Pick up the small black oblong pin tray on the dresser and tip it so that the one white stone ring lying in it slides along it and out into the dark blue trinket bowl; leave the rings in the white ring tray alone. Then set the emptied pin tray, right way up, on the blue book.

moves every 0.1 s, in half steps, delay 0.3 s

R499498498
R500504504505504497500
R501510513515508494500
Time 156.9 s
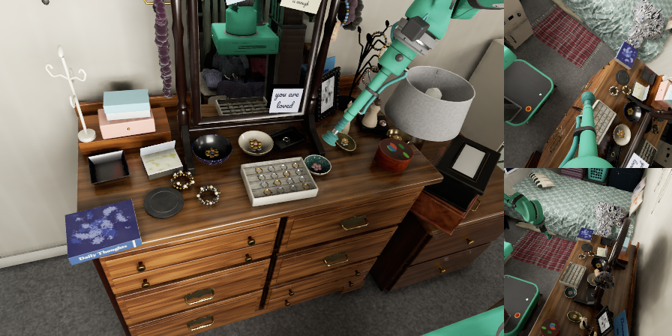C545 R544609376456588484417467546040e600516298

R502518520523512491500
R504522526527516491500
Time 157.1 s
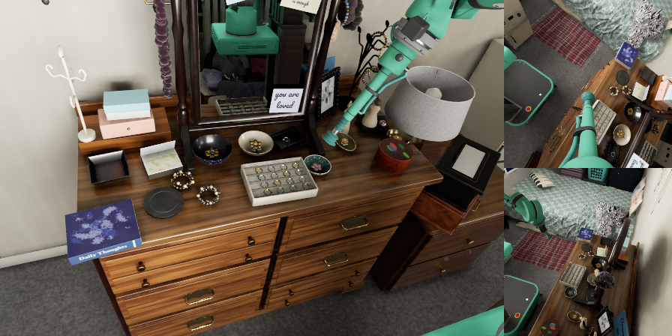C545 R544609376456589484417467546040e600516298

R503528533529518490500
R504532537529518490500
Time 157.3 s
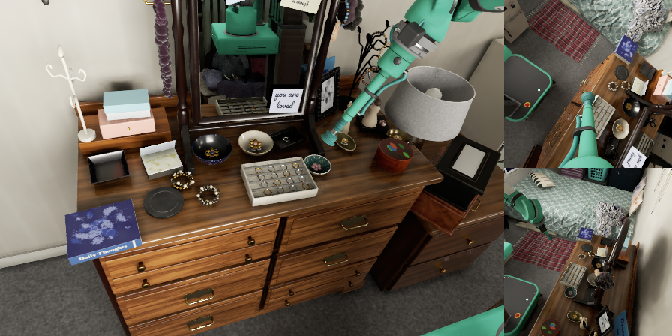C545 R545610378458591492418466547040e600515295

R506538541528520493500
R506542545528524493500
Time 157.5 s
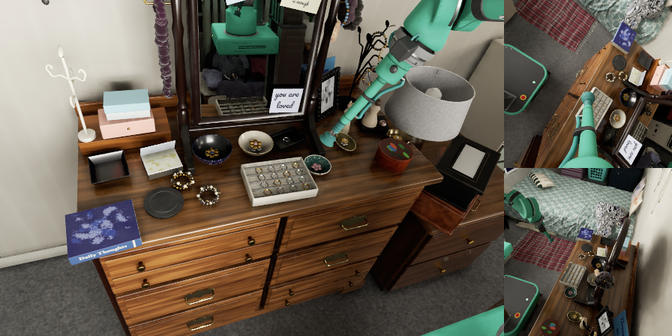C545 R545613381461592504420464548040e601515291

R505550551526526494500
R505560560524526497500
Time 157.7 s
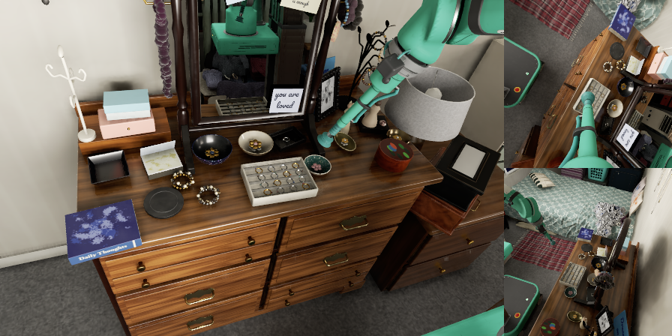C545 R545617385465592516422462550040e602515288

R506570564522526501500
R505572567518526503500
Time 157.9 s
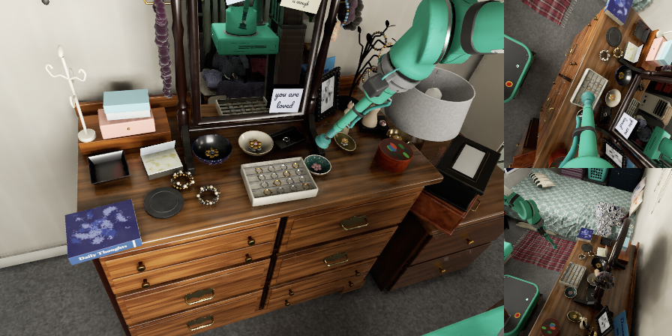C545 R546623390470591528426459553040e602516286

R501572569512526505500
R501574572509524507500
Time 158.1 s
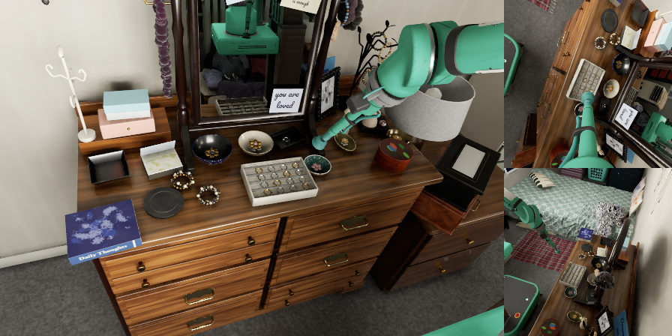C545 R547630397473589538431455557040e601517289

R501574572505524509500
R501572572501524509500
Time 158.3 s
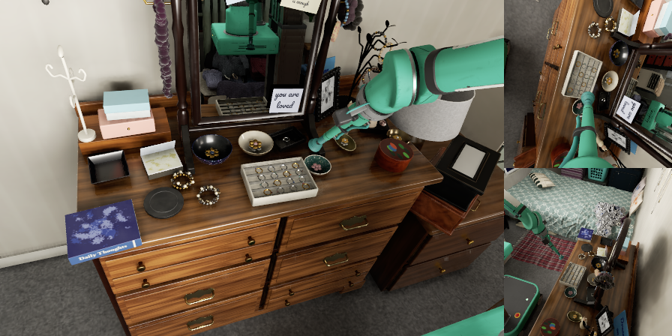C545 R547638405476586545437451561040e598519294

R497570574499524510500
R492568577499524510500
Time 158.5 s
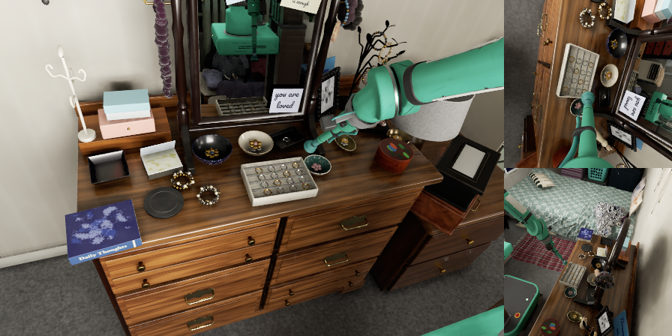C545 R547646412478585548444449565040e594522303

R491558571498522508500
R492546561496520509500
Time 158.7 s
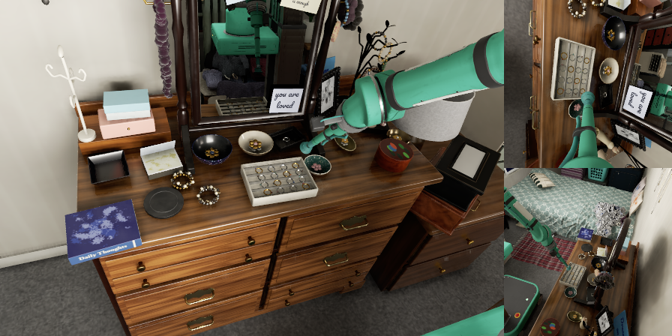C545 R547654420480585549452447570040e591526312

R495528543499514505500
hold
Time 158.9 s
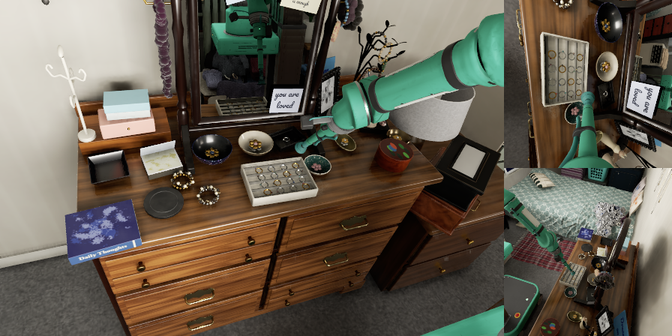C545 R545661429481585550460447575040e587531322

hold
R501498497501500502500
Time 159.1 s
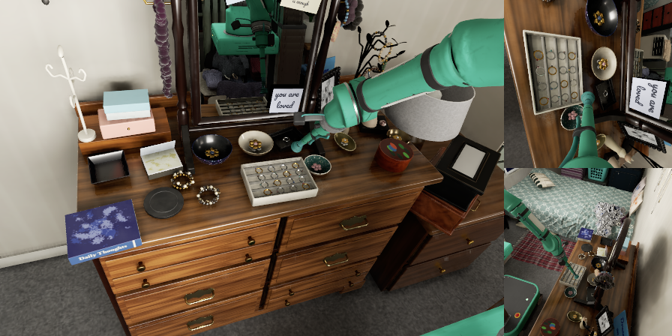C545 R545666435482585550467447578040e585536329

hold
hold
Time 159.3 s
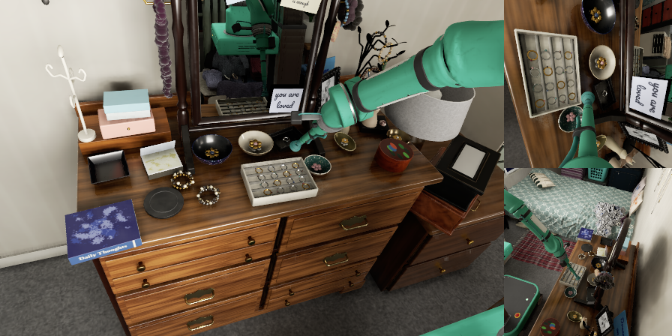C545 R544666436483585550468447578040e584537331

hold
hold
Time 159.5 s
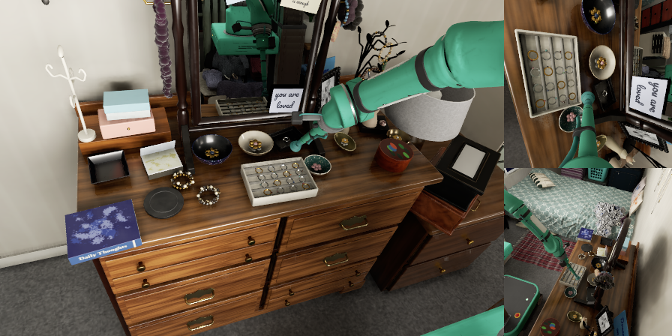C545 R544666436482585550468447578040e584537331

hold
R499496498
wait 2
R499498503499500498500
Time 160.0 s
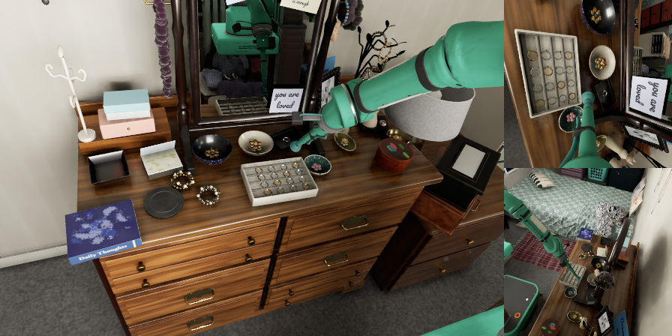C545 R544666436482585550468447578040e584537331

R495506524491500496500
R492516545480500493500
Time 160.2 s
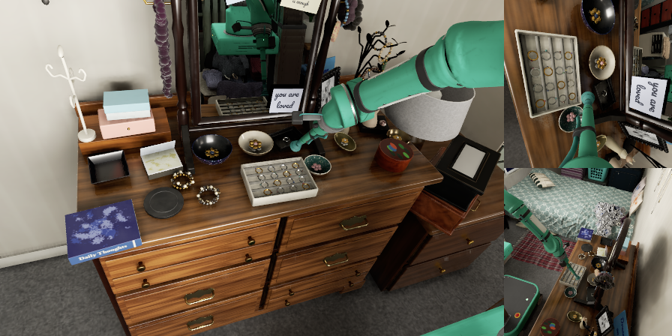C545 R544666436482585550468447578040e584537331

R489522551476500491500
R490518546479502492500
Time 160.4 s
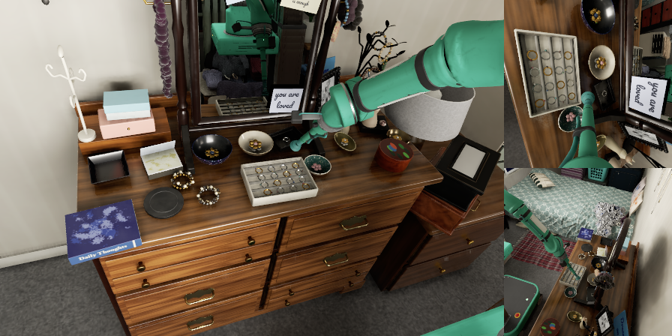C545 R544666437483585549468448579040e584537331

R491516543480502493500
R491518540480500493500
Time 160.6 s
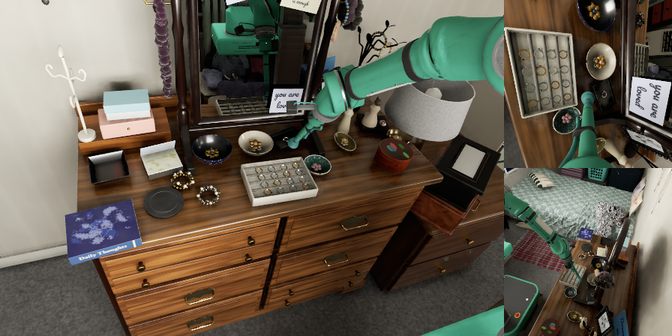C545 R543669443485590542466456583040e582540337

R492522537482500492500
R493522535482500492500
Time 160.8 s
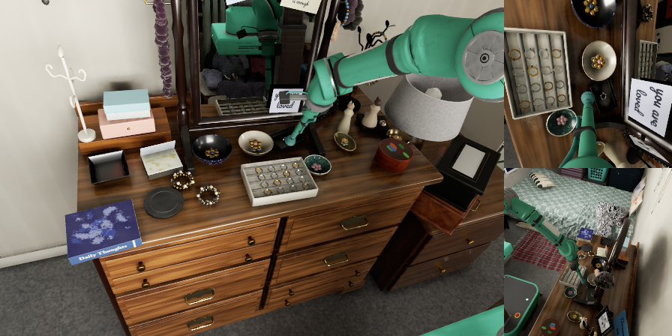C545 R542671448488593534466464587040e580545344

R493522532483502494500
R496530528485502495500
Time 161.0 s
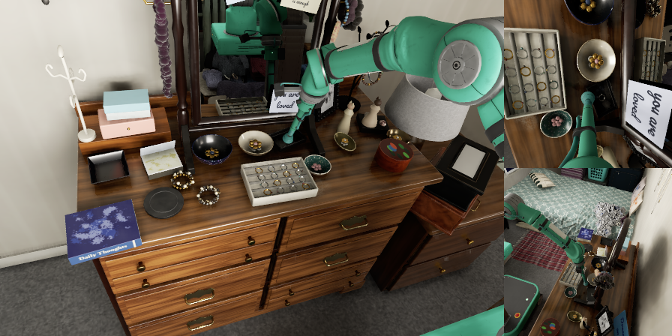C545 R541673452491596526465472589040e578552351

R497534523488500495500
R496536516491500496460
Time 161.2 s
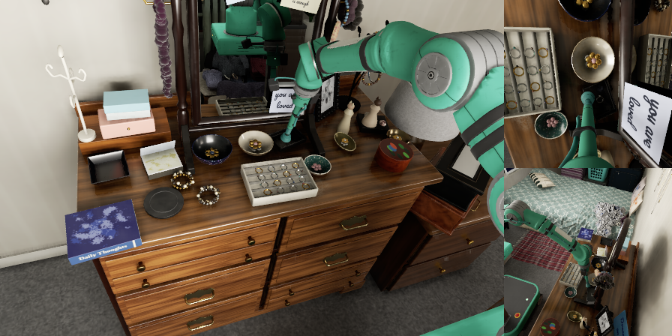C545 R540676456494598519464480591040e576559357

R498532508495500499500
R498528501
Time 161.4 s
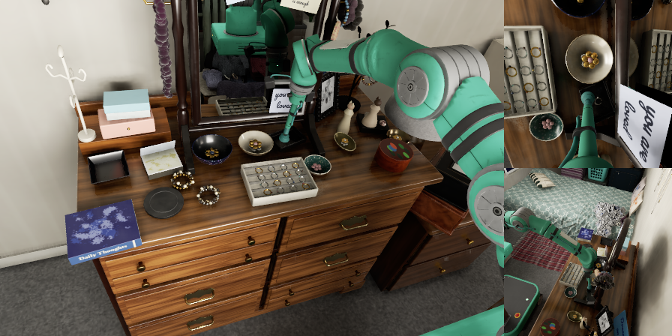C545 R540678458495599515465485592040e574567363

R499518498
R499512498
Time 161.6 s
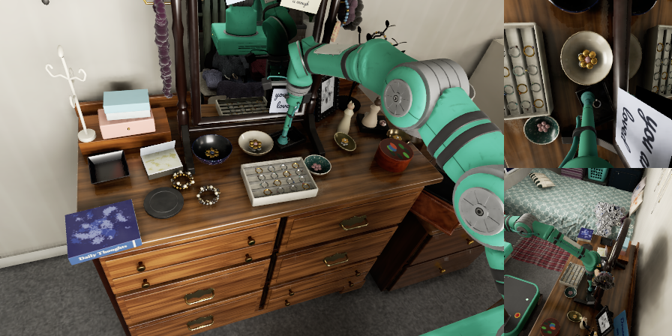C545 R539684461497599510464490593040e573575367

hold
Re503528486
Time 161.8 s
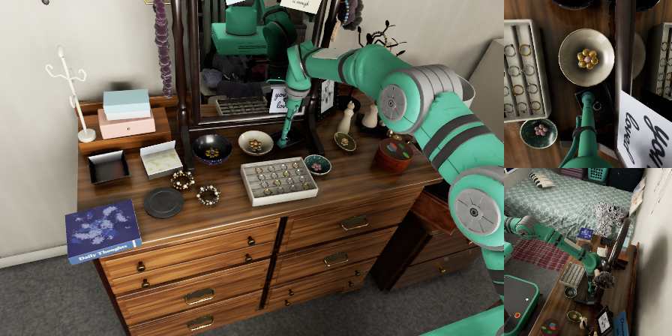C545 R539686461497600509464490593000e572578368

hold
Re503526486
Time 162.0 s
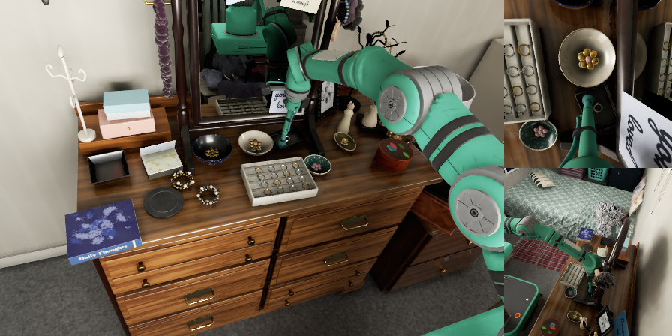C545 R539687461497599509464490593000e572579368

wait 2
R503494493500504500500
R507484489500508500500
R506474487500510500500
